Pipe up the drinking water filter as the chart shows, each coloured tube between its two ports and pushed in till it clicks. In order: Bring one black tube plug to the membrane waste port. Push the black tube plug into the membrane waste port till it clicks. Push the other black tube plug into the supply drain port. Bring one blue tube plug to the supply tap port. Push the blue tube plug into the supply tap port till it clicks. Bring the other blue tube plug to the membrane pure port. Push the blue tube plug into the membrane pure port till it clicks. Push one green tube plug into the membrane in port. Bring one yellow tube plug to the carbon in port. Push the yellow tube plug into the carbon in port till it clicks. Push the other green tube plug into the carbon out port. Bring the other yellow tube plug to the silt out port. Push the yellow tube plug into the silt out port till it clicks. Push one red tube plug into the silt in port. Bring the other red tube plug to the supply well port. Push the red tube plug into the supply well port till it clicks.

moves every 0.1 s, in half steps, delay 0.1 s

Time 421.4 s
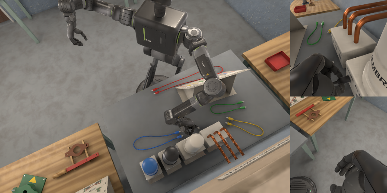C565 R393717456547588499426539445028t515525624i521569625m504568625r488569622l472571610e397708535 L560796321517587453410494457005t513465623i517436626m506454563r490457556l478458551e584710359

Lt500501499i499497499
Lt500508501i498495500m500501504r500502504l501502502
Lt501510501i498497500m500502507r500501503l500501503
L501488502t502508502i499499500m500502507r500502507l501502506
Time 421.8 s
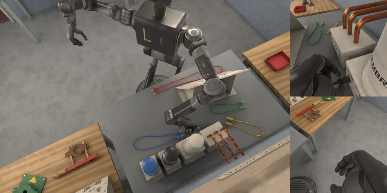C565 R393717456547588499426539445028t515525624i521569625m504568625r488569622l472571610e396708535 L560796321517587453410495457011t513470623i516432625m506455565r490458558l478459552e584710359

L500470504r500500504l500500504
L499450510500496500500t501500501m500501503r500500504l500500502
L499442519499492498500m500500502r500500502l500500502
L503450526498482496500m500500502r500500502
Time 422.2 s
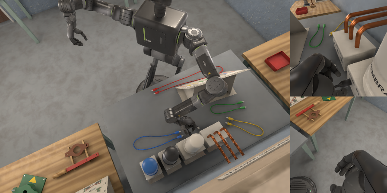C565 R393717456547588499426539445028t515525624i521569625m504568625r488569622l472571610e396708535 L560790322518587453410495456016t515475624i515431625m506458571r490458563l478460557e586708360

L511470528497470495500m500499502e503488501
L515488528497462495500r500501501l501500501e495498498
L518504529497460495500m500499502r500501501
L517514532499458494500
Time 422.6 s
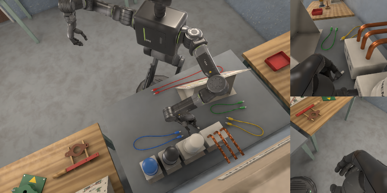C565 R393717456547588499426539445028t515525624i521569625m504568625r488569622l472571610e396709535 L562785328529585456420496439015t515474624i515431625m506457573r490459565l478460559e586705360

L516522534502458495500r500500501l500501501
L513524532502464495500r500500501
L509522529503472496500
L504514520503484496500
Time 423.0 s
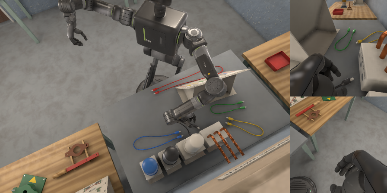C565 R393717456547588499426539445028t515525624i521569625m504568625r488569622l472571610e396709535 L566789335543584466439499421016t515474624i515431625m506456574r490460566l478461560e585709359

L503506510502492499500
hold
hold
hold
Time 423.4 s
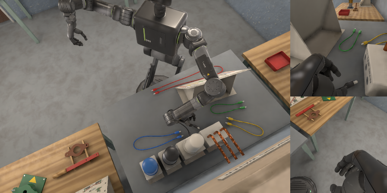C565 R393717456547588499426539445028t515525624i521569625m504568625r488569622l472571610e396709535 L566790337545584469443500418016t515474624i515431625m506456574r490460566l478461560e585711359

L512518498
L525538496500502500500
L535552493
L532552492
L526546493
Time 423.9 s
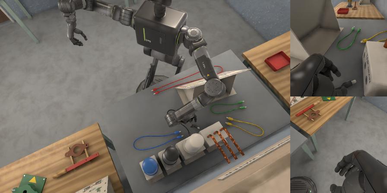C565 R393717456547588499426539445028t515525624i521569625m504568625r488569622l472571610e396709535 L570796336545584469442500418016t515474624i515431625m506456574r490460566l478461560e585714360

L516538496e490514499
L507526496
L502516499
L500508500
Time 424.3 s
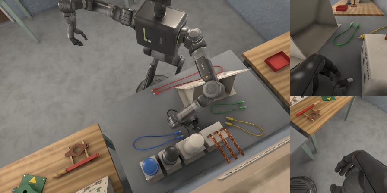C565 R393717456547588499426539445028t515525624i521569625m504568625r488569622l472571610e396709535 L573804335545584468442500418015t515474624i515431625m506456574r490460566l478461560e584717360

L503508501t499501500
Lt498501500
Lt498496500i499503500
hold
Li499504500
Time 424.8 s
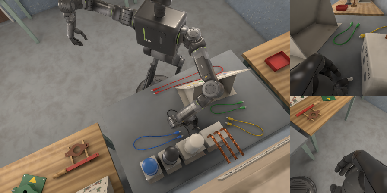C565 R393717456547588499426539445028t515525624i521569625m504568625r488569622l472571610e396709535 L573804335545583468442500418015t517474624i516432625m506456574r490460566l478461560e584717360

Lt499495500i500505500
Lt498495500
L501508497501502502500t498495500i500505500
Lt498494500i500506500
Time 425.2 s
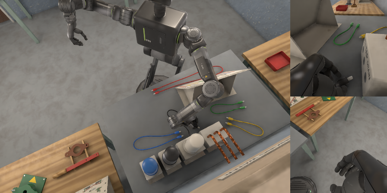C565 R393717457547588499426539445028t515525624i521569625m504568625r488569622l472571610e396709535 L573804335545583468442500418010t517470625i515433626m506456574r490460566l478461560e584717360

Lt498494499i500507499
Lt498494499i500509499
Lt499494499i501509499
Lt499492497i501510497
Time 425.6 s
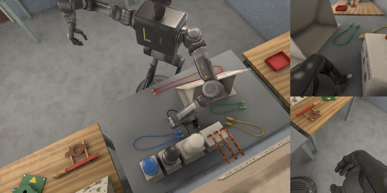C565 R393717457547588499426539445028t515525624i521569625m504568625r488569622l472571610e396709535 L573804335545584468442501419004t516466625i515436626m506456574r490460566l478461560e584717360

Lt502476490i504526489m500500497r500500497l501499498
Lt504462479i507539478
Lt505459476i509541476m500500497r500500497l501499497
L501508497i509541476m500500497r500500497
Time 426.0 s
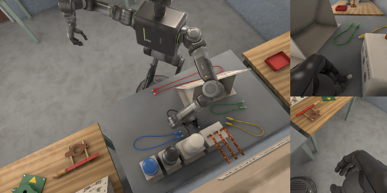C565 R393717457547588499426539445028t515525624i521569625m504568625r488569622l472571610e396709535 L573804335545584469442501419001t516463624i515438626m506456572r490460564l479460558e584717360

Lm500500497l501500498
Li509541475m500500497r500500497l500500498
hold
Lt505461477m500500497r500499497l500500498
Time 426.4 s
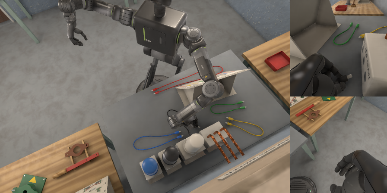C565 R393717456547588499426539445028t515525624i521569625m504568625r488569622l472571610e396709535 L573804335545584468442501419000t516462624i516438625m506456568r490460561l479460555e584717360

L502504499
L502488499i509542476m500500497r500499497l500499498
L502468499
L504450498499506503500t504464480i508540478m500500497r500499498l500499498
L504444500501514506500t503471486i507534484r500499498l500499498
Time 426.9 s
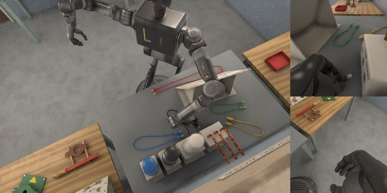C565 R393717456547588499426539445028t515525624i521569625m504568625r488569622l472571610e396709535 L573802335544584468442500419000t516462624i515437625m507456565r490459557l478459553e585716360

L505460502505524509500t502479491i505527489m500500497l500499498
L508480502507532510500t501483493i504522492m500499498r500499499
L509496504507538510500t501482493m500499499
L511500503507538510500
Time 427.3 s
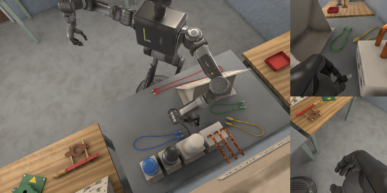C565 R393717456547588499426539445028t515525624i521569625m504568625r488569622l472571610e396709535 L574794335535587465431499428001t516463624i515438625m507456562r490458555l478458550e592710362

L509502504508540511500
L509504504508538511500
L507504505506532508500t503480492m500500501
L506502503505522504500
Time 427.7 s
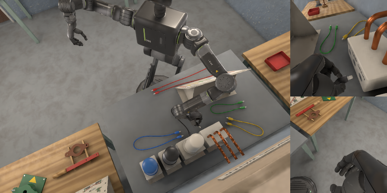C565 R393717456547588499426539445028t515525624i521569625m504568625r488569622l472571610e396709535 L575795336519591462414497448002t515464624i517438626m507455562r490457555l478458550e600708365

L503500501504512503500
hold
hold
L500500500
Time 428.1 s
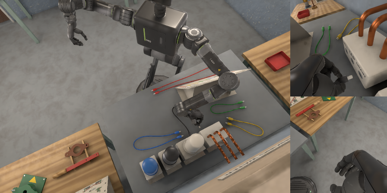C565 R393717456547588499426539445028t515525624i521569625m504568625r488569622l472571610e396709535 L575795336513592463410496458002t516464624i517438626m507455562r490457555l478458550e603708366

hold
hold
L502500487504496503500e494496497
L504502478509492504500t504480492l500500501e487494493
L506500474
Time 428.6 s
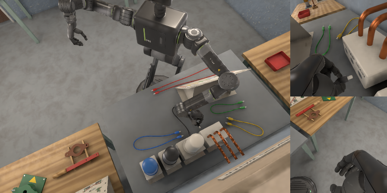C565 R393717456547588499426539445028t515525624i521569625m504568625r488569622l472571610e396709535 L575796335513593464410496456002t516464624i517438626m507455562r490457555l478458550e602708366

L507500480504496503500
L508500485
L507498487
L506498490
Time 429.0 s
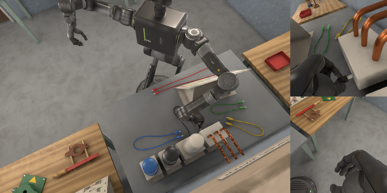C565 R393717456547588499426539445028t515525624i521569625m504568625r488569622l472571610e396709535 L576796331513594467412496453002t517464624i517438626m507455562r490457555l478458551e601707366

L505498488
L504500491
Lt504477491i502523491l501500500
Lt505473488i503527488
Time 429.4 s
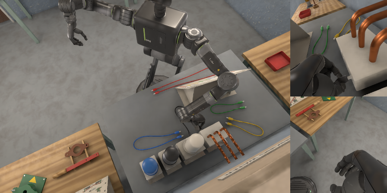C565 R393717456547588499426539445028t515525624i521569625m504568625r488569622l472571610e396709535 L577796330513594468412496453002t516464624i517438626m507455562r490457555l478458551e601707366

Lt506469485i505530486
Lt506473488i505526489
L502498499496500497500t506468484i505532484
L502500499490500494500t507464481i507536481
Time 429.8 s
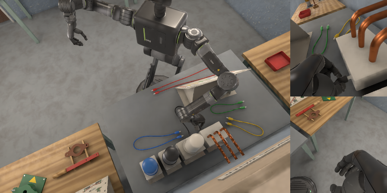C565 R393717456547588499426539445028t515525624i521569625m504568625r488569622l472571610e396709535 L577796330513594467412496453002t516464624i515438625m507455562r490457555l478458551e601707365

L501500497487500493500t508461478i509538479
L504500491t508459476i509540477
L507498483
L508498477
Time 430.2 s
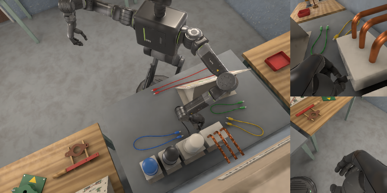C565 R393717456547588499426539445028t515525624i521569625m504568625r488569622l472571610e396709535 L577796329515591462411496454001t515463624i515438625m507455562r490457555l478458551e600707365

L508500477
L507500476
L509500475497500499500t510462478i509542476
L506498474
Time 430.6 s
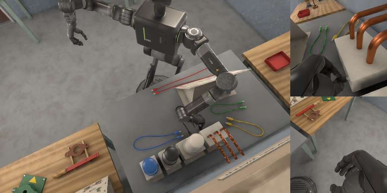C565 R393717457547588499426539445028t515525624i521569625m504568625r488569622l472571610e396709535 L578796328516591463412496453000t513461623i515436626m507455562r490457555l478458551e600708365

L506498474t508463478
L503496476
L503496476
hold
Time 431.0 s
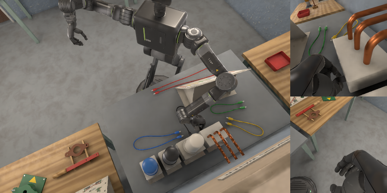C565 R393717457547588499426539444028t515525624i521569625m504568625r488569622l472571610e396709535 L578796326516591463412496453000t511459622i515435626m507455562r490457555l478458551e599708365

hold
L504500482
L505500488
L504498495
L504498503
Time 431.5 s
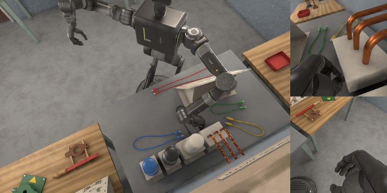C565 R393717457547588499426539445028t515525624i521569625m504568625r488569622l472571610e396709535 L578796326516591462412496453000t510459622i515434626m507455562r490457555l478458551e599708365

L503498505
L502498508
hold
hold
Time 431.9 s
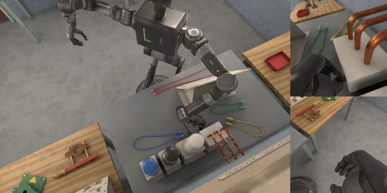C565 R393717456547588499426539445028t515525624i521569625m504568625r488569622l472571610e396709535 L578796327516591461412495453000t512459622i515435626m507455562r490457555l478458551e600708365

hold
Lt504480491i504525491
Lt499500500i500501500
Lt500501500i500499500
Li499497500
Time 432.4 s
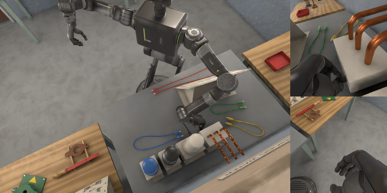C565 R393717456547588499426539445028t515525624i521569625m504568625r488569622l472571610e396709535 L578796327516591461412496454001t512462623i516435626m507455562r490457555l478458551e601708365

Lt500500499
Lt500500499i500497500
Lt501510500i500495500m500501504r500501504l501502502
Lt503513501i500497500m500502507l500501503
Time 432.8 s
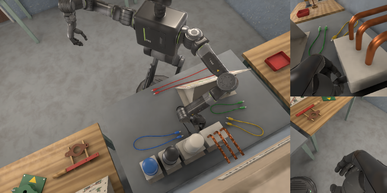C565 R393717456547588499426539445028t515525624i521569625m504568625r488569622l472571610e396709535 L578796327516591461412496454005t512464623i515432626m507455562r490457555l478458551e601708365

Lt503510501i500500499m500501508r500502507l500502506
Lt502504501i500502500m500500506r500501504l500501504
L500488500i500502500m500500505
L499468503t500499500m500500502r500500502l500500502
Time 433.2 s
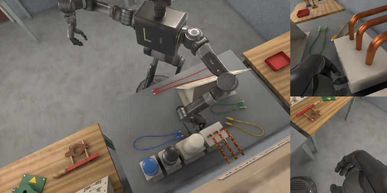C565 R393717456547588499426539445028t515525624i521569625m504568625r488569622l472571610e396709535 L578796328516591461412496454017t515476624i515430625m507457571r490459562l478460556e601708365

L490446507t500499500m499500502
L478430514501498502500r500500502
L456426519502496504500r500500502l501500501
L433430520504492507500e476472490
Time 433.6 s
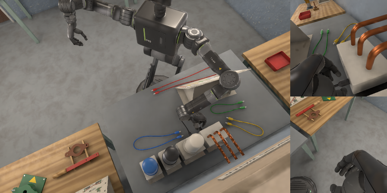C565 R393717456547588499426539445028t515525624i521569625m504568625r488569622l472571610e396709535 L577787329516591462412495453016t515475624i515431626m506457574r490459564l478460558e603704366

L414436521503490510500e455472479
L404442524503488510500l500500501
L402450530504486507500
L402454532504484507500
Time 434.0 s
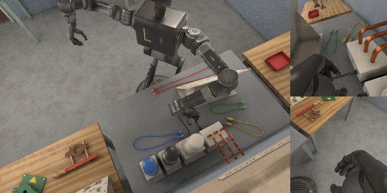C565 R393717456547588499426539445028t515525624i521569625m504568625r488569622l472571610e396709535 L562775334513592464415491448016t515475624i515431626m506457574r490459566l479460559e597699364

L411464529503486505500e434482479
L431476524500488504500e442472486
L457486514e457474491
L480494506
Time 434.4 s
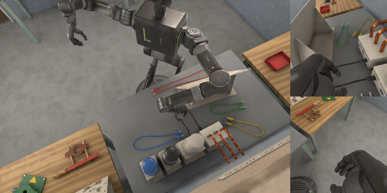C565 R393717456547588499426539445028t515525624i521569625m504568625r488569622l472571610e396709535 L544767340513593466420490440016t515475624i515431626m506457574r490459566l479461560e585695360

hold
hold
hold
hold
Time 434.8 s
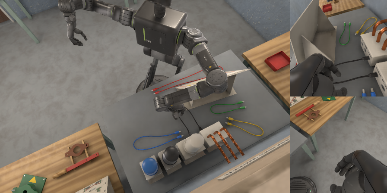C565 R393717456547588499426539445028t515525624i521569625m504568625r488569622l472571610e396709535 L542767340513593466421489439016t515475624i515431626m506457574r490459566l479461560e582694359

hold
B503500504
L503498501500498500500 B511500517
B522500535
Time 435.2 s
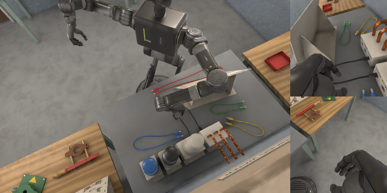C565 R393717455547588499427539444028t515525624i521569625m504568625r488569622l472571610e396709534 L543767340513593466422489439016t515475624i515431626m506457574r490459566l479461560e583694359

B533500551
B540501562
L498504490 B544501566
B542501564
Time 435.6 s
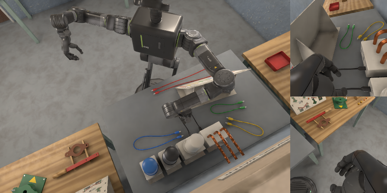C565 R390717423547588507436539434028t515525624i521569625m504568625r488569622l472571610e382709507 L555767333519593469433489427016t515475624i515431626m506457574r490459566l479461560e591694358

B537501556
B527501543
B515501525
hold
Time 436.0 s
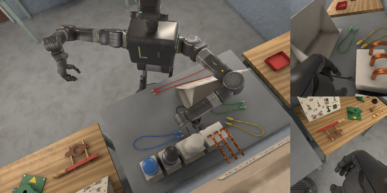C565 R392717391545588514447539425028t515525624i521569625m504568625r488569622l472571610e371709471 L569767327523593473444489418016t515475624i515431626m506457574r490459566l479461560e602694358

hold
hold
hold
hold
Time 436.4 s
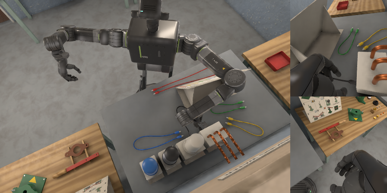C565 R393717392545588514447539424028t515525624i521569625m504568625r488569622l472571610e371709468 L570766329523593472445489417016t515475624i515431626m506457574r490459566l479461560e603694358

hold
hold
hold
hold
